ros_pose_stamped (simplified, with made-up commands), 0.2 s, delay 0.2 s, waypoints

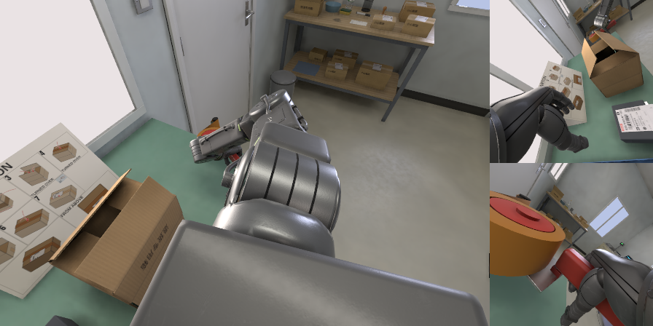R 284 -649 903, -13 -22 -97, -43 -86 26, 14, tips -3 -2 103, 16 26 78, 4 23 71, -7 19 67, -16 23 66. L 592 76 1133, 0 0 -100, -29 96 0, 50, tips 13 -8 105, 18 -71 105, 4 -71 105, -10 -71 103, -23 -73 92. Base. Head -75 49. Camera 87 -71 1576, 16 -63 -76, -96 -26 1
right_pose: {position: {x: 0.2838, y: -0.6486, z: 0.9034}, orientation: {x: 0.965, y: -0.229, z: -0.039, w: 0.123}}
right_gripper: {position: 0.0140}
right_thumb: {thumb_x: -0.0030, thumb_y: -0.0023, thumb_z: 0.1030}
right_index: {index_x: 0.0162, index_y: 0.0257, index_z: 0.0782}
right_middle: {middle_x: 0.0044, middle_y: 0.0229, middle_z: 0.0711}
right_ring: {ring_x: -0.0070, ring_y: 0.0186, ring_z: 0.0669}
right_little: {little_x: -0.0161, little_y: 0.0225, little_z: 0.0659}
left_pose: {position: {x: 0.5923, y: 0.0758, z: 1.1334}, orientation: {x: 0.144, y: -0.990, z: 0.001, w: 0.003}}
left_gripper: {position: 0.0504}
left_thumb: {thumb_x: 0.0128, thumb_y: -0.0078, thumb_z: 0.1050}
left_index: {index_x: 0.0180, index_y: -0.0707, index_z: 0.1055}
left_middle: {middle_x: 0.0036, middle_y: -0.0709, middle_z: 0.1050}
left_ring: {ring_x: -0.0102, ring_y: -0.0713, ring_z: 0.1026}
left_little: {little_x: -0.0230, little_y: -0.0729, little_z: 0.0917}
base: {forward: 0.0000, left: 0.0000, turn_left: 0.000}
head: {pan: -1.305, tilt: 0.863}

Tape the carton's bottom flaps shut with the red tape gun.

right_pose: {position: {x: 0.2747, y: -0.6531, z: 0.9034}, orientation: {x: 0.965, y: -0.231, z: -0.030, w: 0.121}}
right_gripper: {position: 0.0117}
right_thumb: {thumb_x: -0.0028, thumb_y: -0.0012, thumb_z: 0.1031}
right_index: {index_x: 0.0160, index_y: 0.0245, index_z: 0.0766}
right_middle: {middle_x: 0.0045, middle_y: 0.0229, middle_z: 0.0670}
right_ring: {ring_x: -0.0077, ring_y: 0.0171, ring_z: 0.0573}
right_little: {little_x: -0.0128, little_y: 0.0228, little_z: 0.0618}
left_pose: {position: {x: 0.5812, y: 0.0707, z: 1.1394}, orientation: {x: 0.145, y: -0.989, z: 0.000, w: -0.002}}
left_gripper: {position: 0.0506}
left_thumb: {thumb_x: 0.0130, thumb_y: -0.0079, thumb_z: 0.1041}
left_index: {index_x: 0.0185, index_y: -0.0701, index_z: 0.1055}
left_middle: {middle_x: 0.0038, middle_y: -0.0705, middle_z: 0.1053}
left_ring: {ring_x: -0.0101, ring_y: -0.0708, ring_z: 0.1025}
left_little: {little_x: -0.0229, little_y: -0.0726, little_z: 0.0916}
base: {forward: -0.0381, left: -0.0148, turn_left: -0.071}
head: {pan: -1.303, tilt: 0.863}
